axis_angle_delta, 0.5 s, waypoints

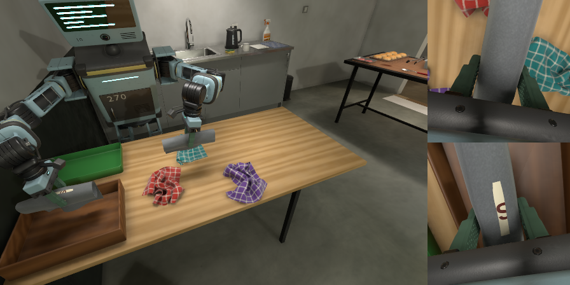R 666 -246 142, 1 20 -98, 100 -2 1, 49. L 586 219 191, -1 -21 -98, -100 0 1, 49. Base. Camera 1277 91 681, -76 26 -59, 35 94 -4

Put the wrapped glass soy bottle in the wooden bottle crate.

right position: 0.1 0.0 0.0; rotation: 0.56 -0.21 0.80 0.5; gripper: 3.9
left position: 0.0 0.0 0.1; rotation: -0.61 -0.77 -0.19 0.1; gripper: 3.9
base: 0.0 0.0 0.0
